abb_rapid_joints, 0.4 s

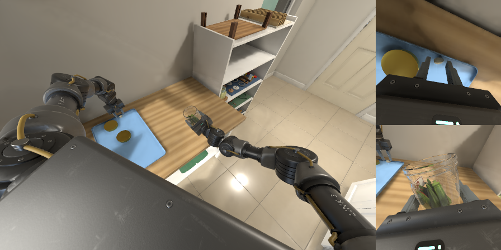R joints 60 -2 -113 69 24 -16 -130, 572 219 142, 52 83 -22, 83 -42 36, 82. L joints 69 60 -113 42 -47 12 -27, 446 745 32, 5 16 -99, 94 -33 0, 38. Torso joints 885. Base. Head 26 53. Camera 117 33 722, 54 26 -80, 43 -90 0
T_ROB_R: MoveAbsJ [59.7,-1.9,-113.0,68.5,23.7,-16.2,-129.8], vmax, fine, tool0;
T_ROB_R: g_MoveTo 81.6;
T_ROB_L: MoveAbsJ [68.5,60.3,-112.8,42.1,-47.4,12.4,-26.6], vmax, fine, tool0;
T_ROB_L: g_MoveTo 38.0;
Set_torso [885.4];
Set_base [0.0,0.0,0.0];
Set_head [25.7,53.5];

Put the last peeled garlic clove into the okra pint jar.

T_ROB_R: MoveAbsJ [59.8,-1.8,-113.0,68.7,23.7,-16.3,-129.9], vmax, fine, tool0;
T_ROB_R: g_MoveTo 70.1;
T_ROB_L: MoveAbsJ [65.9,58.9,-112.5,39.4,-45.3,13.7,-26.3], vmax, fine, tool0;
T_ROB_L: g_MoveTo 21.0;
Set_base [-0.1,0.0,0.0];
